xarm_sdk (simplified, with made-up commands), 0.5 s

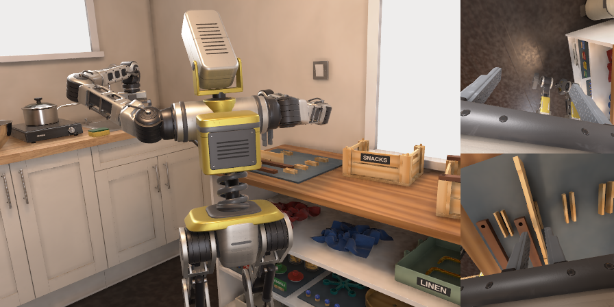R 503 -292 95, -1 0 -100, 48 -88 -1, 25. L 464 275 251, 0 0 -100, 0 -100 0, 110. Base. Camera -1210 226 509, 95 -19 -25, -21 -98 -6
right.set_servo_cartesian([503.2, -292.2, 94.5, -179.5, 0.3, 28.8])
right.set_gripper_position(192)
left.set_servo_cartesian([463.6, 275.1, 250.8, 180.0, 0.0, 0.1])
left.set_gripper_position(850)
base.move(0.0, 0.0, 0.0)

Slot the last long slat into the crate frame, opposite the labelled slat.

right.set_servo_cartesian([508.6, -287.3, 87.1, -179.6, 0.0, 29.9])
left.set_servo_cartesian([463.4, 274.9, 250.9, 179.9, 0.0, 0.1])
base.move(-0.2, 0.0, 0.0)
